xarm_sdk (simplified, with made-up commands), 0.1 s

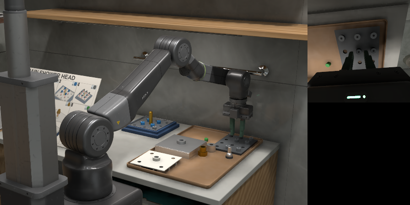R 780 -170 52, 7 0 -100, 1 -100 0, 28. Base. Camera -892 -849 677, 81 52 -27, 55 -84 1
arm.set_servo_cartesian([780.0, -169.6, 51.6, -179.9, -3.8, 0.8])
arm.set_gripper_position(218)
base.move(0.0, 0.0, 0.0)

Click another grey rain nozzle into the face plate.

arm.set_servo_cartesian([779.9, -170.1, 44.2, -180.0, -3.8, 0.8])
